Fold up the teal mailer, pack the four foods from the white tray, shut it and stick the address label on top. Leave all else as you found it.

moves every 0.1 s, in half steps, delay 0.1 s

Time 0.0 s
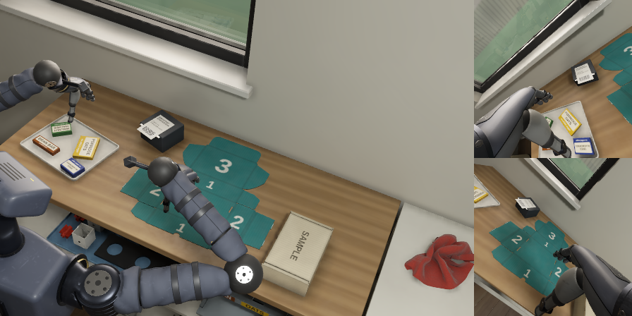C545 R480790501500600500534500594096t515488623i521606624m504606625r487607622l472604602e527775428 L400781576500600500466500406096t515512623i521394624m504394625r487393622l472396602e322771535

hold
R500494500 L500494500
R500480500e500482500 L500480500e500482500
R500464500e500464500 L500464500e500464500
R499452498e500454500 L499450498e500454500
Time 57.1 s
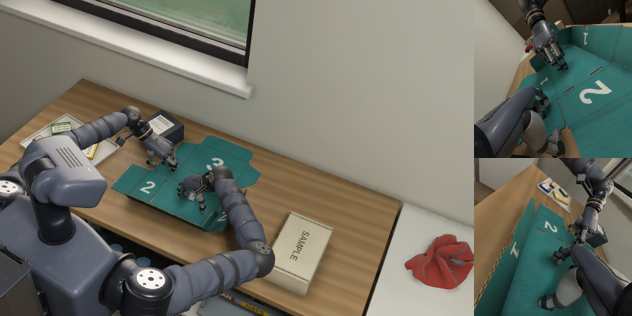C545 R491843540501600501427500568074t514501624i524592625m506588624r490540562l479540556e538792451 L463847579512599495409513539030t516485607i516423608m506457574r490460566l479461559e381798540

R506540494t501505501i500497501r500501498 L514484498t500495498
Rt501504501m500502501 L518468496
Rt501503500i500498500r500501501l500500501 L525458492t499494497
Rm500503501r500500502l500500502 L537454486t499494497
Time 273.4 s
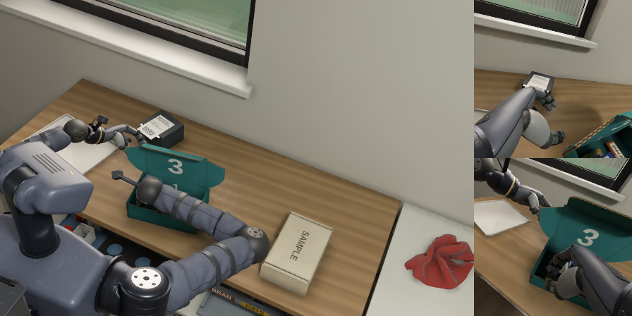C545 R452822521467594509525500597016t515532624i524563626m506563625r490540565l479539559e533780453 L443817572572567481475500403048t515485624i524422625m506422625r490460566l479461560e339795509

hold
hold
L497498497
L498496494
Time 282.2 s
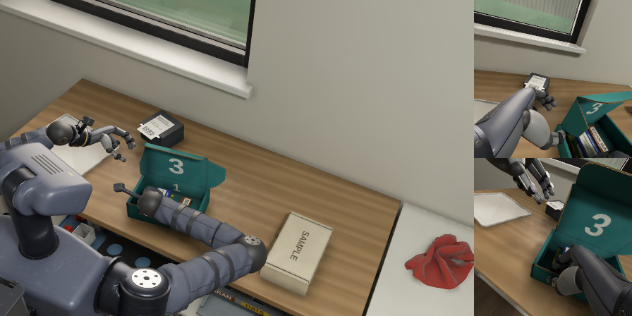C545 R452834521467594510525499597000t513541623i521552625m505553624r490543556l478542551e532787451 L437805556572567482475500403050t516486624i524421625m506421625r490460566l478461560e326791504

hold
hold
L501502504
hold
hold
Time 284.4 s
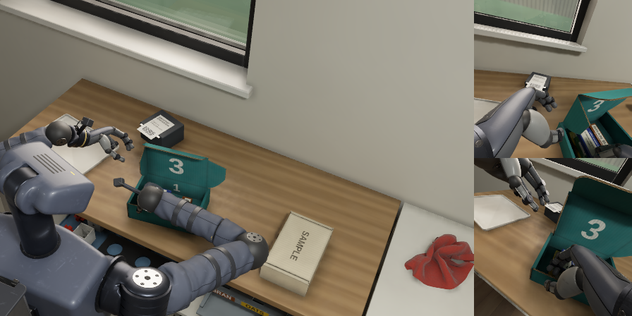C545 R453826521467594509526500597017t515531625i523563626m506563625r490541564l478539559e534781452 L434806554569570482475500403041t515481624i524424625m506424625r490460566l479461559e323789502

R558448477502500506500r500499501e550470448 L484510440503500516500t500499500i500500501m500501500r500500501l500501500
R588456467503500509500t500497500i500503500m500503500r500499501e567470415 L490512425504500518500t500492499i500505500m500505499r500500499l500500499
R600468465502498512500 L497512415504500520500t499503501i501501500m500501501r500500502l500500501
R598476472502496514500t500497500i500503500m500503500 L500512418504500520500t500496500i500503499m500502500r500499500
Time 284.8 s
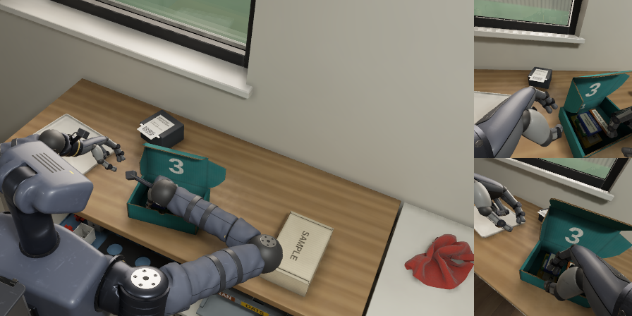C545 R466816516462592511526500597022t515528625i523565626m506565625r490540566l479539559e546775436 L430808540561577484475500403028t515473623i523429625m506430624r490460565l479461559e319788500

R599482482502494514500 L507514432504500520500t501487497i499508499m500507499r500499498l500499498
R604488489502492512500t500497500i500503500m500503500 L515516451504502518500t500500501i500503501m500504501r500500501l500500501
R608490494502490514500t500497500 L533514466503502516500t500503501i500498501m500499501l500500501
R604492497502490514500t500497500i500503500m500503500 L548512472504500513500t500497500i500502500m500502500r499500500l501500500
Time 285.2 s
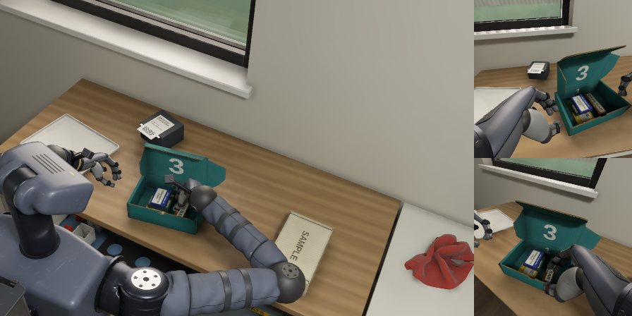C545 R487812512453588510521500598028t515525625i523569626m506569625r490540566l479539559e553771415 L432812527550586487474500403019t516468623i523434625m506434625r490460565l478461559e325791503

R597492502502492514500t500497500i500503500m500503500 L563510473504500513500t500502501i500501500m500501500r500500501l501500500
R589492509502494514500t500497500m500503500 L571508472502500514500t500495499i500505499m500504499r500500499l500500499
R582490526503496516500t500497500i500503500m500503500 L578510474502500514500t499503501i501502500m500501500r500500501l500500501
R578492544503498516500t500497500e497506518 L582512475504500511500t500494498i500503499m500503499r500500499l500500499e606510528
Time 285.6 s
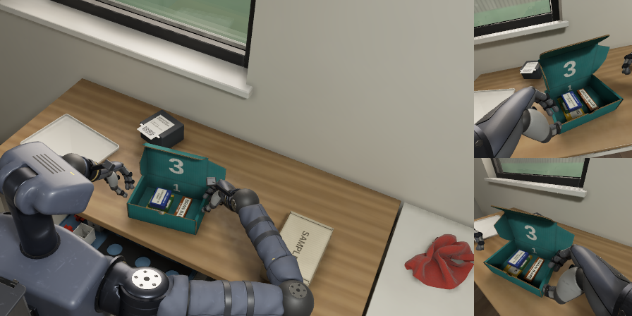C545 R507809513443582509516500599035t515522625i523572626m506572625r490540566l479539559e555770408 L445814521541590489475500403016t515467624i523436625m506436625r490460565l479461559e345796510

R574494564503498516500t500497500i500503500m500503500e492512545 L580512476503500508500t500502501i500501501m500501501r500500501l500500501e599506520
R570494578503500516500t500497500i500503500 L577512479502500506500t500495499i499502500m500502500r500500499l501500500e592506512
R555496585502502514500t500497500i500503500m500503500 L578514483502500506500t500503501i500500501m500500501r500500501l500500501e590508506
R543502585502504514500t500497500i500503500m500503500 L581518484e589506500
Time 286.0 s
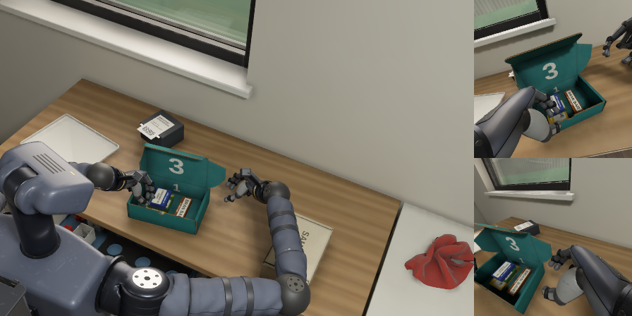C545 R523808527434574510515500599042t514518625i523576626m506575625r490540566l479539559e552774420 L462817516536593491475500403013t515466623i523438625m506438625r490460565l479461559e366798513

R533514588502512514500m500502500 L582518486501500504500
R523526589502520512500 L577516490
R496528583502516506500 L565514491501500502500
R471524573 L549512494
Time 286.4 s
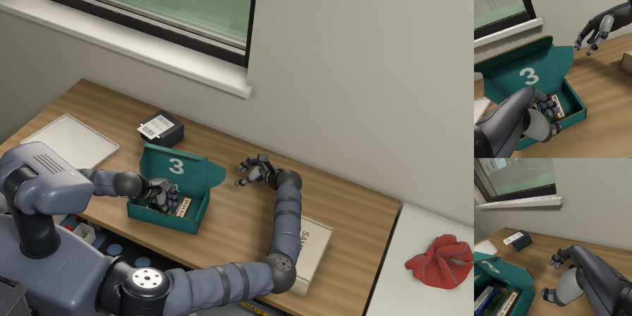C545 R529811546428567517524500597046t514516625i523578626m506578625r490540566l479539559e544779437 L479821514533594491475500403016t515469624i523437626m506437626r490460566l478461560e382798511

R471514545 L526506496
hold
R500500500500502500500
hold
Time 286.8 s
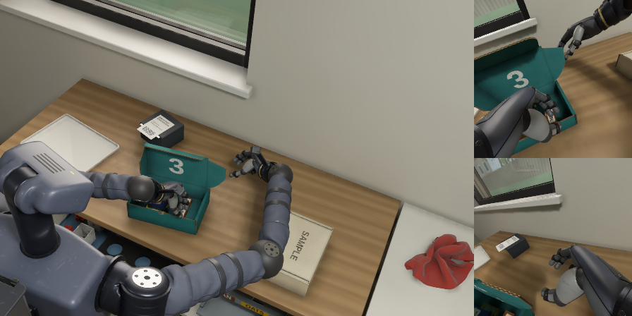C545 R524814554428567519525500597047t514516625i523578626m506578625r490540566l479539559e541780443 L484822513533594491475500403016t515469624i523437626m506437626r490460566l478461560e385799511

L500500500
hold
hold
L499498498
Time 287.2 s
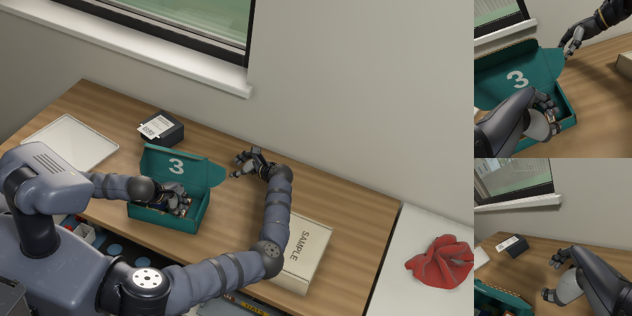C545 R524814554428567519526500597047t514516625i523578626m506578625r490540566l479539559e541780443 L484822513533594491475500403016t515469624i523437626m506437626r490460566l478461560e385799511

hold
L500498500
hold
hold
R491502499 L502518499
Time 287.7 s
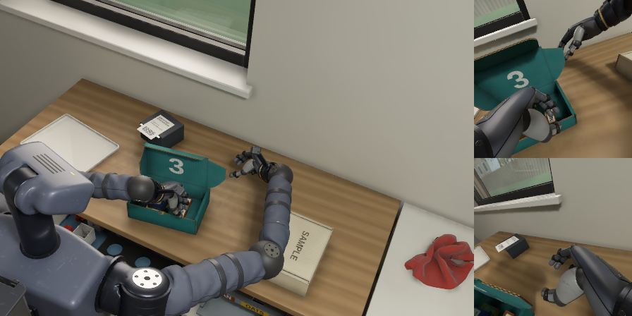C545 R524814554428567519526500597047t514516625i523578626m506578625r490540566l479539559e541780442 L484822513533594491475500403016t515469624i523437626m506437626r490460566l478461560e385799511

R483506499 L504534499
R476510497 L502544499
R472512499 L500542500e494512494
R474512498500498500500 L498536501
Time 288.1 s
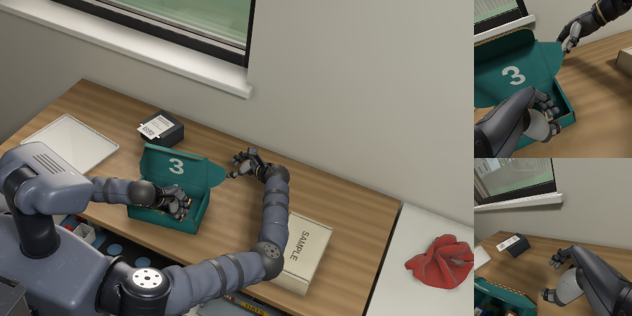C545 R521815554428567519526500597047t514516625i523578626m506578625r490540566l479539559e541781441 L485829513533594491475500403016t515469624i523437626m506437626r490460566l478461560e384802509

R479508499 L500528500
R487504498 L500518500
hold
hold
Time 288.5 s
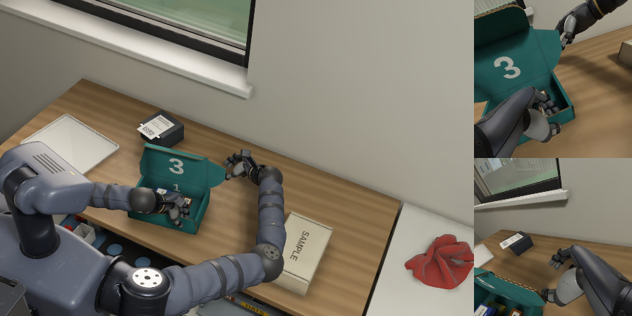C545 R517817553428567518525500597047t514516625i523578626m506578625r490540566l479539559e541781441 L485834513533594491475500403016t515469624i523437626m506437626r490460566l478461560e384803508

Lt500497500i500506499m500505499
Lt500496500i500507499
Lt500496500i500506500m500505500
Lt500496500i500504500m500504500
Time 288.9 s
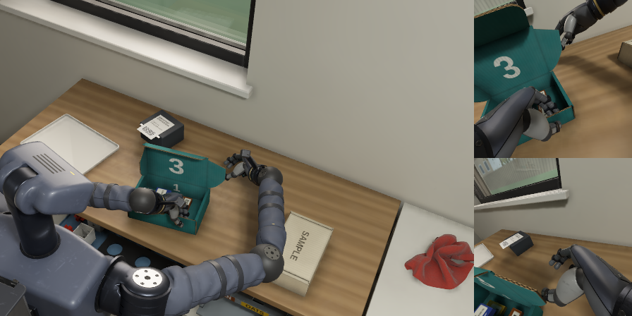C545 R517817553428567518525500597047t514516625i523578626m506578625r490540566l479539559e541781441 L485834513533594491475500403007t515465624i524444625m506442625r490460566l478461560e384803508

Lt500496500i500505500m500504500
Lt500496500i500505500m500505500
Lt500496500i500500499m500504500
Lt500496498i499504498m500501499
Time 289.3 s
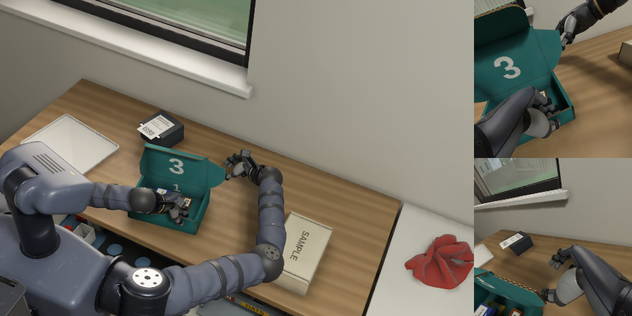C545 R517817553428567518525500597047t514516625i523578626m506578625r490540566l479539559e541781441 L485834513533594491475500403001t515462625i524447626m506447626r490460566l478461560e384803508

Lt501483493i497510496m500506496r500500497l501500498
Lt503472487i496516494m499512493
Lt504469485i496517493m499514492r500500497l501500497
L498504501i496517492r500500497
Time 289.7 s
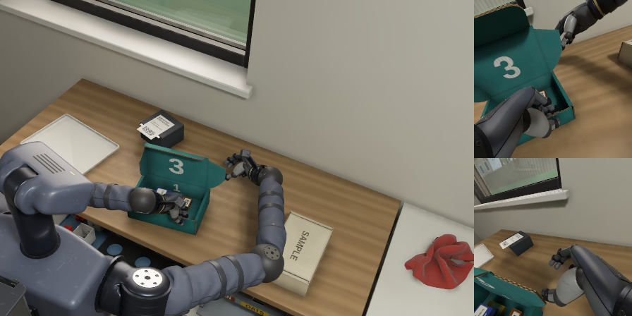C545 R517817553428567518525500597047t514516625i523578626m506578625r490540566l479539559e541781441 L485834513533594491475500403000t515460624i523448626m504448624r490460564l479461558e384803508

L498510501r500500497l501500497
L498516501t505469484r500500497
L499520498r500500497l500500498
Lr500499497l500500498
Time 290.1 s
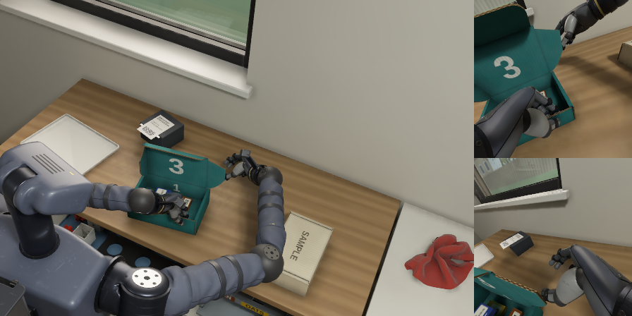C545 R517816553428567518525500597047t514516625i523578626m506578625r490540566l479539559e541781441 L485834513534594492475501403000t515461624i526449625m502449623r490460560l479461554e383804508

hold
Lt503469484r500499498l500499498
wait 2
Li493517492r499499499l500499499
R503502503
hold
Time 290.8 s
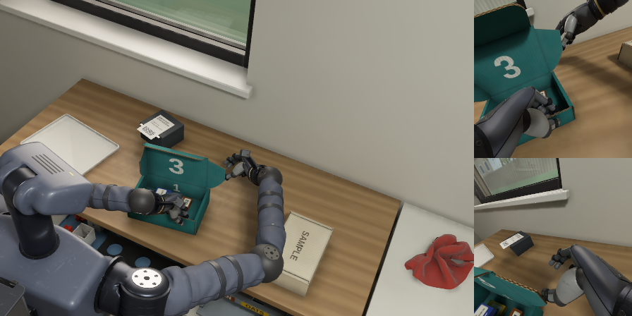C545 R517816553428567518525500597047t514516625i523578626m506578625r490540566l479539559e541782441 L485834513534594492475501403000t515461624i526449625m502449623r490458556l478459551e383804508

R503502503 Li493517491m503513493r500498499
hold
hold
Lt502469484i493518491m499510495l500499500
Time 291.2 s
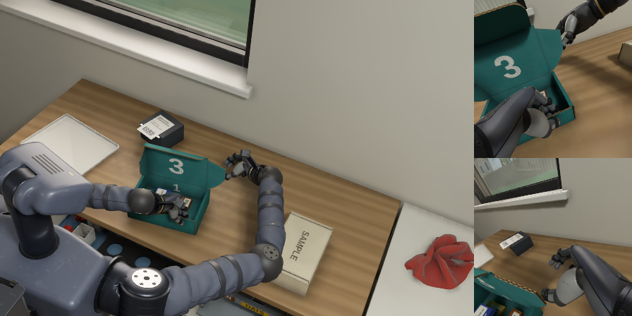C545 R517816553428567518525500597047t514516625i523578626m506578625r490540566l479539559e541782442 L484834513534594492475501403000t516460624i525449625m507449624r490457556l478459551e383804508

R501502489e510492486
R495504466e524492463
R488502449t501499500m500501500e531492448
R478500446
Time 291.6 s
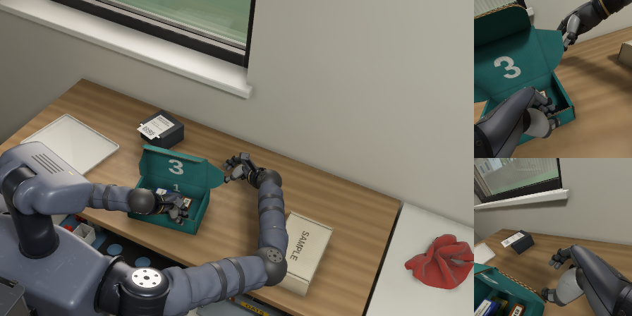C545 R515817547428567519525500597046t515517625i523578626m506578625r490540566l479539559e545780435 L484834513534594492475501403000t516460624i525449625m506448624r490457556l478458551e383804508

R467494456t501496500i500501500m500501500
R455488473
R449482487t502494500
R449476498t503494500
